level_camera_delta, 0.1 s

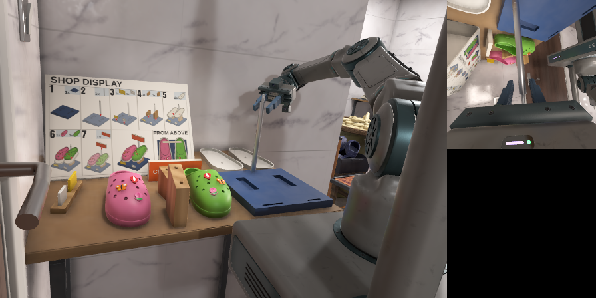R 134 127 963, -51 44 -74, 82 0 -57, 34. Camera 1159, 3 27 96, 99 -11 0

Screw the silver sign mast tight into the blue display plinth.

R500502501502500499500
